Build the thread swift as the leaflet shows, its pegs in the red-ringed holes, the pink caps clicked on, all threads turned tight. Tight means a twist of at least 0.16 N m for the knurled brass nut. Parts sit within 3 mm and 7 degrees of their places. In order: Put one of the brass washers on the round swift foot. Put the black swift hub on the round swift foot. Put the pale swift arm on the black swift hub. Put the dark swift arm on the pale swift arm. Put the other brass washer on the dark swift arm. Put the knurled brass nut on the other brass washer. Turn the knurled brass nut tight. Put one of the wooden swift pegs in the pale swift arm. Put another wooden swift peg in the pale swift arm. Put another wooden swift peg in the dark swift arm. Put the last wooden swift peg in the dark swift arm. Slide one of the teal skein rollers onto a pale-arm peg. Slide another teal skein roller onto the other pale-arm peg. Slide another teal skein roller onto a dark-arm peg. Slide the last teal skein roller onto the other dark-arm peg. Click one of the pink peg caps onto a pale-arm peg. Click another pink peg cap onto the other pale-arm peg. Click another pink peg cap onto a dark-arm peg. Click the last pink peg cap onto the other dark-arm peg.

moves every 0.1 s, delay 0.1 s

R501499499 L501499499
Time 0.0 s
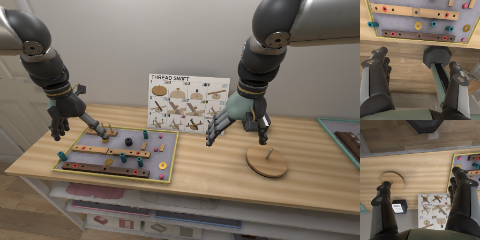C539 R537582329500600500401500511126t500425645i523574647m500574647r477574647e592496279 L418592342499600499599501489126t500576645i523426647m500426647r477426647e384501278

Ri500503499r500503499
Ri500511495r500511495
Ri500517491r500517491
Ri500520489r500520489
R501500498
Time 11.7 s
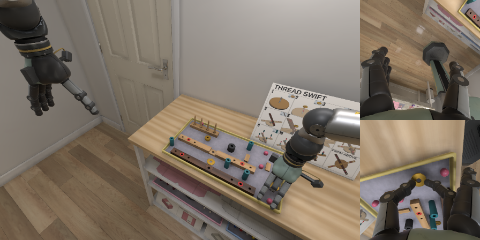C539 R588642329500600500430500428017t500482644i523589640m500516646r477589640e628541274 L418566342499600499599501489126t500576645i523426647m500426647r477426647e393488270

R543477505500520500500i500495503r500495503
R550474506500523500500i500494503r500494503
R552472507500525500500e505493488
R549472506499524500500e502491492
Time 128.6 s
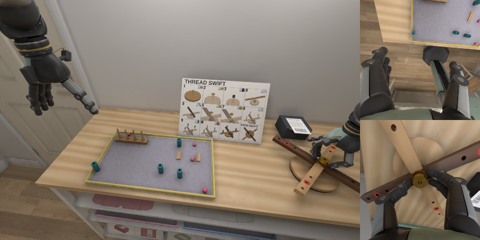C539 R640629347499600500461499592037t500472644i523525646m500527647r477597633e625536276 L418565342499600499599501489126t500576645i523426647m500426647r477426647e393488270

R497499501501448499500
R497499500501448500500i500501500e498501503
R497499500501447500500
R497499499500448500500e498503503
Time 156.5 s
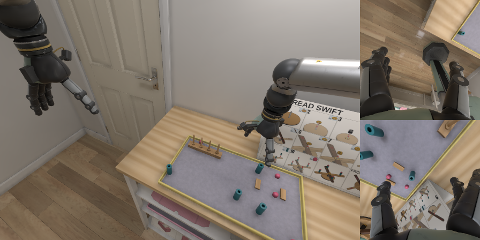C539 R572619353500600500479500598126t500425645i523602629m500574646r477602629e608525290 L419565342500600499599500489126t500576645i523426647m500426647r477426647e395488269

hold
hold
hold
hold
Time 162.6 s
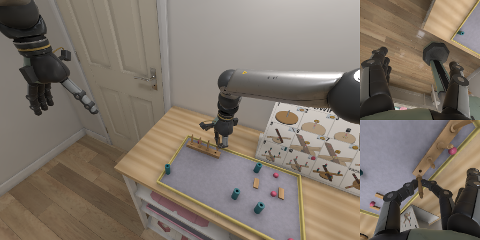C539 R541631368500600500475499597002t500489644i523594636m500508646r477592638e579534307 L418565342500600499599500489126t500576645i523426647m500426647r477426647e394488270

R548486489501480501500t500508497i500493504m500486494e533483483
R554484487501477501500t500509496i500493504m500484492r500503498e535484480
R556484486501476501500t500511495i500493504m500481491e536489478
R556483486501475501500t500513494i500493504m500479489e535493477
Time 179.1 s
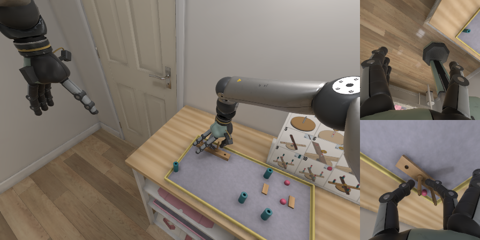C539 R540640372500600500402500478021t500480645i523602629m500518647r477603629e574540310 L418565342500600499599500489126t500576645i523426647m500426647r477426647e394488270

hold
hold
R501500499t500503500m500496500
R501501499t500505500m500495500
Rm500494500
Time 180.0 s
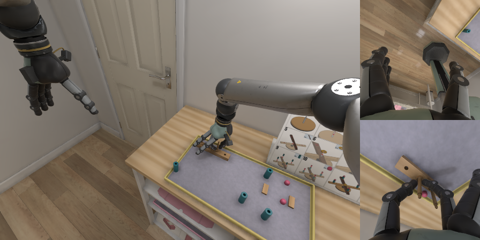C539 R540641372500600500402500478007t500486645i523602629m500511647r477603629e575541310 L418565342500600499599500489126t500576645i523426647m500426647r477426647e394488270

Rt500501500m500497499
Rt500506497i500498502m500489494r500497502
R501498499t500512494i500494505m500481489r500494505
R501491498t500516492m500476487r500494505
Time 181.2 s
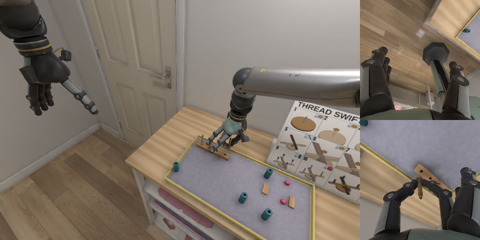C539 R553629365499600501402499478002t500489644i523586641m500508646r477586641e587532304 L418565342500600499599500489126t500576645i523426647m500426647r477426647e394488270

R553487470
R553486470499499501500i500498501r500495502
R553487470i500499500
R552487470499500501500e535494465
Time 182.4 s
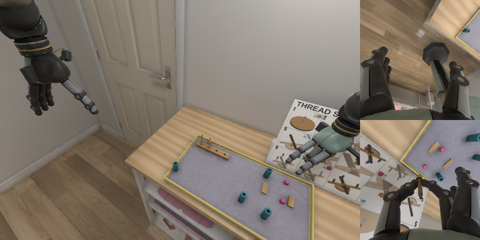C539 R612614333495600499403495477002t500489644i523579645m500508646r477578645e631528263 L418565342499600499599501489126t500576645i523426647m500426647r477426647e393488270

R501498498
hold
hold
hold
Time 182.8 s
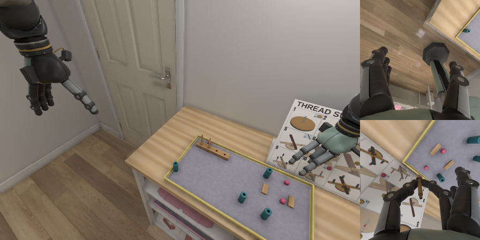C539 R613614332495600499403495477002t500489644i523579645m500508646r477578645e631528261 L418565342499600499599501489126t500576645i523426647m500426647r477426647e394488270

hold
R498499500
hold
hold
hold
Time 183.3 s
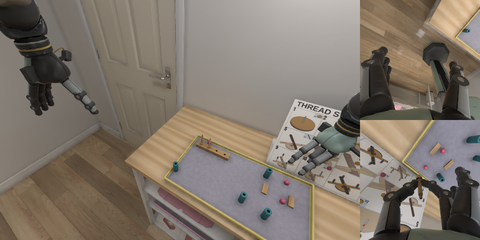C539 R613614332495600499403495477002t500489644i523579645m500508646r477578645e631528262 L418565342499600499599501489126t500576645i523426647m500426647r477426647e394488270

B497498496
B489492485
B478483470
B468474456
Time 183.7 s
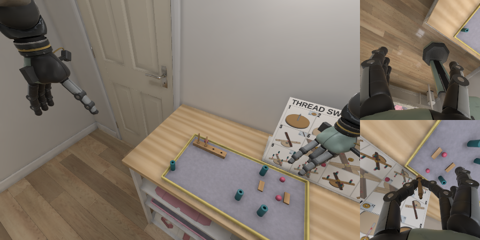C539 R613614331496600498403496477002t500489644i523579645m500508646r477578645e631527263 L418566342500600499599500489126t500576645i523426647m500426647r477426647e394488268

B460468446
B455466440
B453465437
R497498500 B456467440
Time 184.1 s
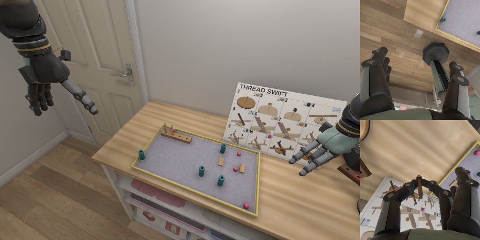C539 R613614332495600499403495477002t500489644i523579645m500508646r477578645e627528267 L418565342499600499599501489126t500576645i523426647m500426647r477426647e389488270

B461470446
B470477458
B481485472
B491493487
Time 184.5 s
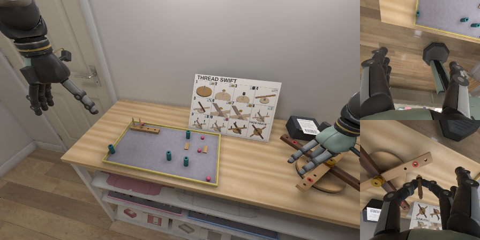C539 R612614333495600499403495477002t500489644i523579645m500508646r477578645e628528266 L417565343499600500599501489126t500576645i523426647m500426647r477426647e391488272

hold
hold
hold
hold
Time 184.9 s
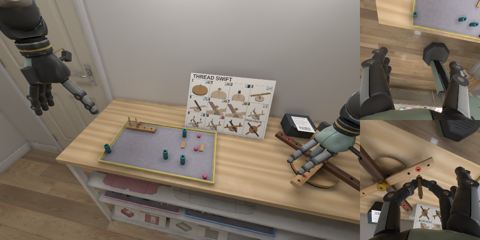C539 R613614332495600499403495477002t500489644i523579645m500508646r477578645e631527262 L418566343500600499599500489126t500576645i523426647m500426647r477426647e394488270

hold
hold
hold
hold
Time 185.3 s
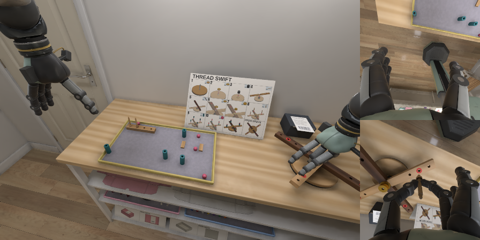C539 R613614332495600499403495477002t500489644i523579645m500508646r477578645e631528262 L418565342499600500599501489126t500576645i523426647m500426647r477426647e393488271

hold
R499507499
R499515498501500500500
R499517499501500501500
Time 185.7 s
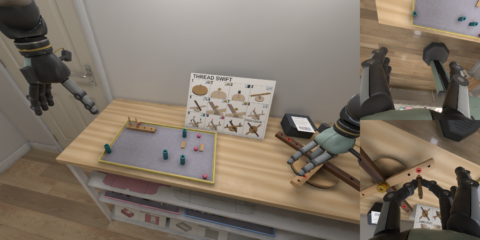C539 R613616332495600499403495477002t500489644i523579645m500508646r477578645e631528262 L418565342499600499599500489126t500576645i523426647m500426647r477426647e394488270

R499515499
R500511499
R500507499
R499503499501500500500
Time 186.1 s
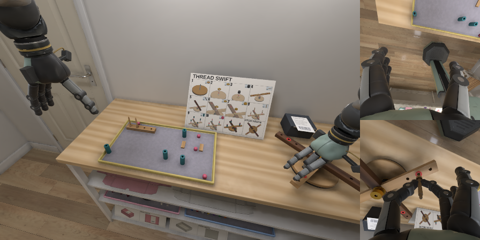C539 R612623332494600500403494477002t500489644i523579645m500508646r477578645e632532262 L418565342499600499599501489126t500576645i523426647m500426647r477426647e393488270

hold
hold
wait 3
R500499499
hold
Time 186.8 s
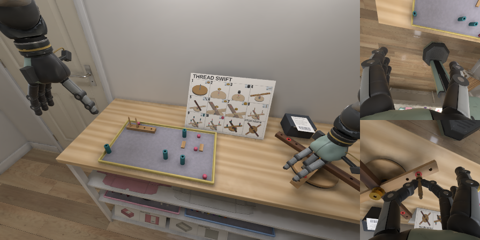C539 R612623332494600500403494477002t500489644i523579645m500508646r477578645e632532262 L418565342499600499599501489126t500576645i523426647m500426647r477426647e393488270

R500499498
hold
R500499499
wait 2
R499501499
R499503499499500500500
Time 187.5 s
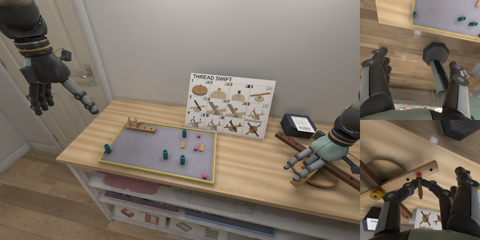C539 R613623332494600500403494477002t500489644i523579645m500508646r477578645e632532262 L418565342499600499599501489126t500576645i523426647m500426647r477426647e393488270

R500505499
R500505499
hold
hold
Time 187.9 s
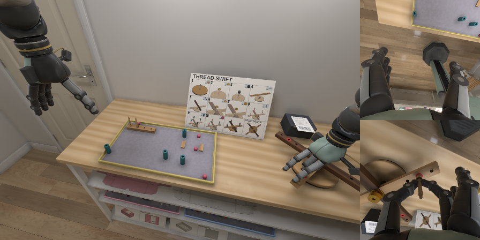C539 R613626332494600499403494477002t500489644i523579645m500508646r477578645e632533263 L418565342499600499599501489126t500576645i523426647m500426647r477426647e393488270

hold
R499503499
R499506499
R500505499
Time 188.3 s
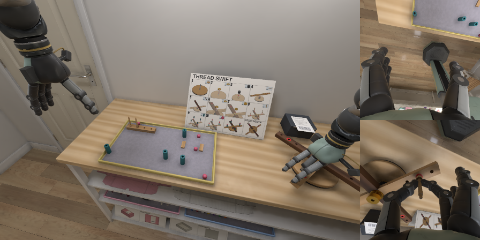C539 R613627332494600499403494477002t500489644i523579645m500508646r477578645e632533263 L418565342499600499599501489126t500576645i523426647m500426647r477426647e394488270

R500501499
hold
hold
R499500499t500508497m500488495
R499501499t500500501m500499500
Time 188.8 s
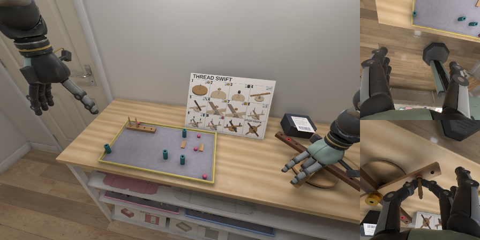C539 R613628332494600499403494477002t500489644i523579645m500508646r477578645e632534263 L418565342499600499599501489126t500576645i523426647m500426647r477426647e393488270

Rt500499500m500501500
hold
Rt500499499m500500499
R500498500m500500499
R499493503t500495499i500502499m500505499r500502499
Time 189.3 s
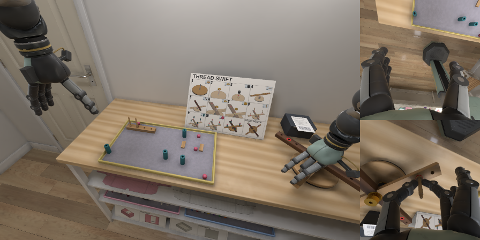C539 R613628332494600499403494477006t500487645i523579645m500510647r477578645e632534263 L418565342499600499599501489126t500576645i523426647m500426647r477426647e393488270

R498487507t500491500i500512493m500509500r500512494
R495487516500501499500i500514492r500517491
R491490526t500496501i500515491m500505501e481490527
R481492532500501499500i500513491r500513491e476490532
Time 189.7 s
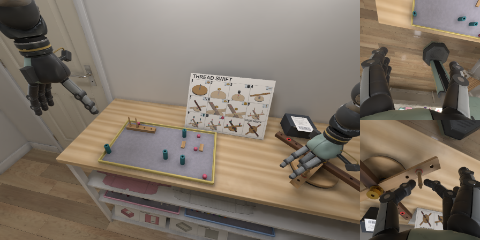C539 R612624337495600499403495477019t500480644i523587641m500517646r477587641e630532267 L418565342499600499599501489126t500576645i523426647m500426647r477426647e393488270

R470491534501502499500i500510492r500508493
R460491526501503498500i500507494r500507494
R453492517500503498500r500505496
R449493512500503498500
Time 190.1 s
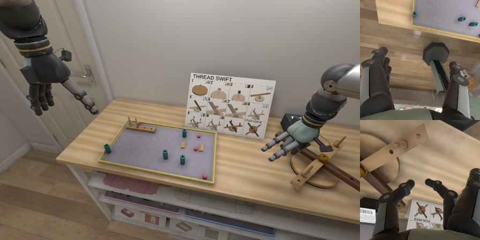C539 R600621350496600500402496480022t500479645i523600631m500519647r477599632e619529280 L418565342499600499599501489126t500576645i523426647m500426647r477426647e394488270

R450495510501503498500e473495523
R456495508i500501499
R465496506500501499500
R477498504
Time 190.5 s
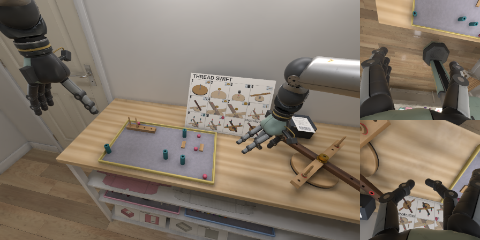C539 R579619355499600500401499484022t500479645i523602630m500519647r477602629e609526289 L418565342499600499599500489126t500576645i523426647m500426647r477426647e394488270

R486498502500501500500
R494498500
R498499499
hold
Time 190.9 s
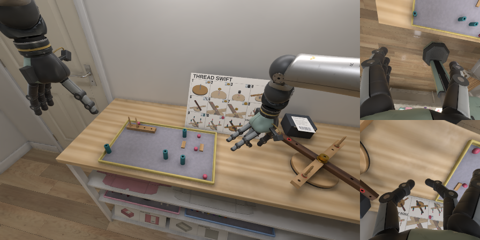C539 R571618357500600500401500485022t500479645i523603629m500519647r477602629e604526293 L418565342499600499599500489126t500576645i523426647m500426647r477426647e394488270

hold
hold
hold
R502499499
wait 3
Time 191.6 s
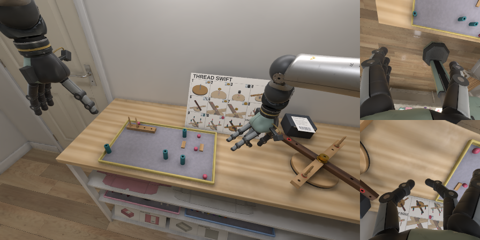C539 R571618357500600500401500485022t500479645i523603629m500519647r477602629e604526293 L418565342499600499599500489126t500576645i523426647m500426647r477426647e394488270

B502502504
B509508515
B519517530
B527527544
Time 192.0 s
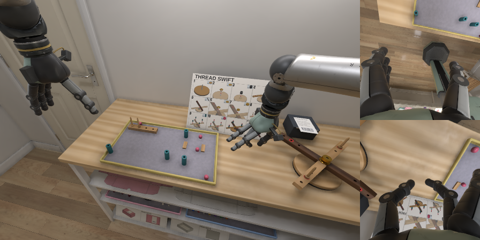C539 R571618357499600500401499485022t500479645i523603629m500519647r477602629e603526294 L418565342499600500599501489126t500576645i523426647m500426647r477426647e392488271

B534534555
R495500501500500499500 B539539564
B541541568
B540542569
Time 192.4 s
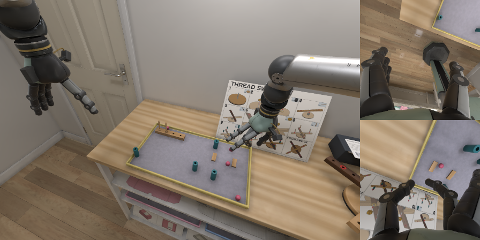C539 R571619357500600500401500485022t500479645i523603629m500519647r477602629e603526293 L417566342499600499599501489126t500576645i523426647m500426647r477426647e393488270

B537538564
B533534557
B527527546
B519519532
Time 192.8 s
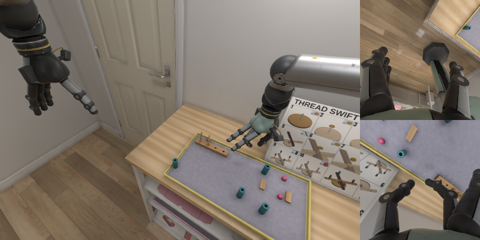C539 R572618356500600500401500486022t500479645i523603629m500519647r477602629e605526291 L418565342500600499599500489126t500576645i523426647m500426647r477426647e394488269

B510509517
hold
hold
hold
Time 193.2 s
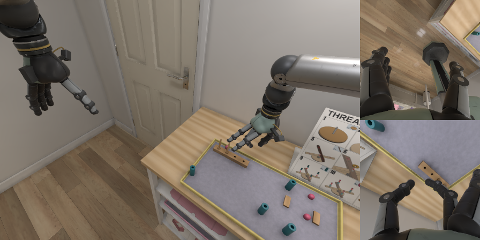C539 R572618356500600500401500486022t500479645i523603629m500519647r477602629e607526291 L419565341500600499599500489126t500576645i523426647m500426647r477426647e395487268

hold
R496500502
hold
hold
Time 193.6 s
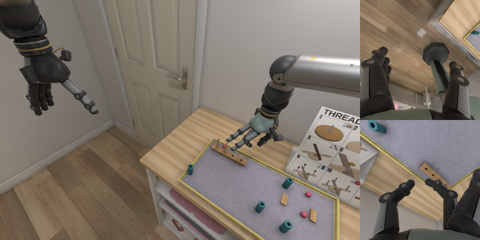C539 R571618357500600500401500485022t500479645i523603629m500519647r477602629e604526293 L418565342499600499599500489126t500576645i523426647m500426647r477426647e394488270

hold
hold
R499500500
R491501505
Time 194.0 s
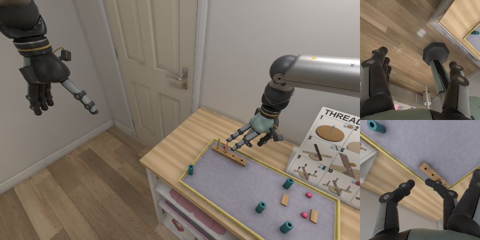C539 R571618357500600500401500486022t500479645i523603629m500519647r477602629e604526293 L418565342499600499599500489126t500576645i523426647m500426647r477426647e394488270

R481501511
R472501516
R466502520
R467503519
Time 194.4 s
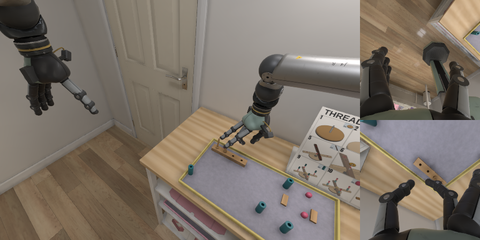C539 R564619361500600500401500486022t500479645i523603629m500519647r477602629e597527297 L418565342499600499599501489126t500576645i523426647m500426647r477426647e394488270

R472503516
R480504511
R487506507
R495508503
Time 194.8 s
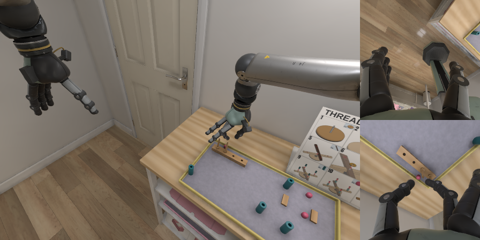C539 R551621369500600500401500486022t500479645i523603629m500519647r477602629e585530304 L418565342499600499599500489126t500576645i523426647m500426647r477426647e394488270

R499508500
R501505499
R501502498
hold
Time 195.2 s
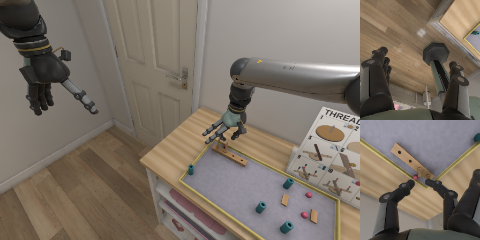C539 R549624370500600500401500485022t500479645i523603629m500519647r477602629e582532306 L418565342499600499599500489126t500576645i523426647m500426647r477426647e394488270

hold
R501507499500501500500
R501516499
R501522499
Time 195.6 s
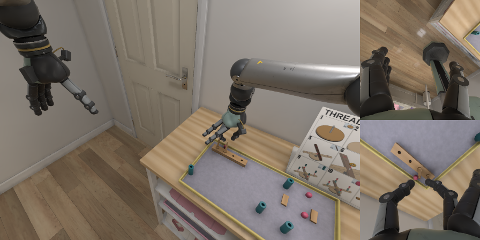C539 R550625370500600500401500486022t500479645i523603629m500519647r477602629e583533306 L418565342500600499599500489126t500576645i523426647m500426647r477426647e394488270

R501523499e497513504
R500522498e497511503
R500518498
R501513498
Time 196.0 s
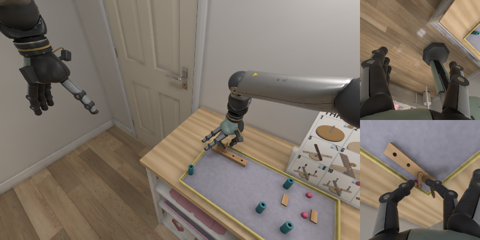C539 R549635370500600500401500486022t500479645i523603629m500519647r477602629e582538307 L418565342499600499599500489126t500576645i523426647m500426647r477426647e394488270

R501508499
R501504499
hold
hold
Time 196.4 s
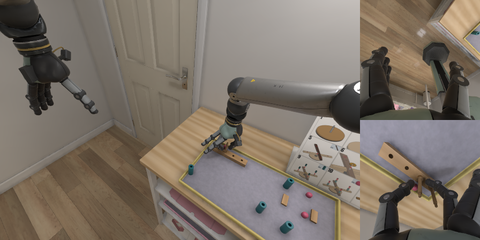C539 R550640370500600500401500486022t500479645i523603629m500519647r477602629e582540308 L418565342500600499599500489126t500576645i523426647m500426647r477426647e394488270

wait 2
R500500499t500504500m500496500
R500501499t500505500m500494500
Rt500505500
Rt500505500m500494500
Rt500505500m500494500
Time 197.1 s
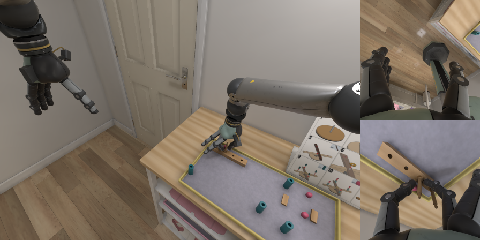C539 R549640370500600500401500486014t500483645i523603629m500514647r477602629e582541308 L418565342500600499599500489126t500576645i523426647m500426647r477426647e394488270

Rt500505500m500494500
Rt500505500m500494500
Rt500502499m500495498
Rt500508496i500496503m500486493r500498502
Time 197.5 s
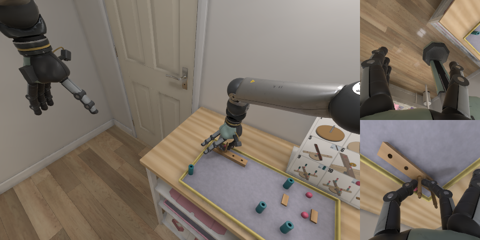C539 R549640370500600500401500486005t500487645i523603629m500510648r477602629e582541308 L418565342499600499599500489126t500576645i523426647m500426647r477426647e394488270

R501498498t500513493i500494505m500478487r500495504
R501492498t500516492i500494505m500477486r500493506
R501485499i500494505m500477487r500493505
R501480499i500494505m500477488r500494505
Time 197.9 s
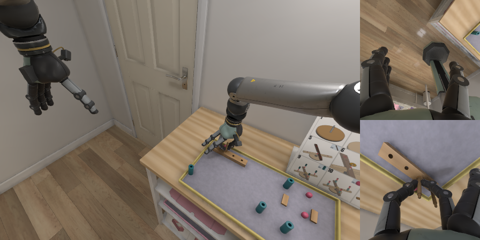C539 R549639370500600500401500486002t500488644i523598633m500508646r477598633e582540307 L418565342500600499599500489126t500576645i523426647m500426647r477426647e394488270

R502478498i500493505r500494505
R509478495i500493504r500493504
R516480493500500501500i500493504r500495504
R526485490i500493504r500496503
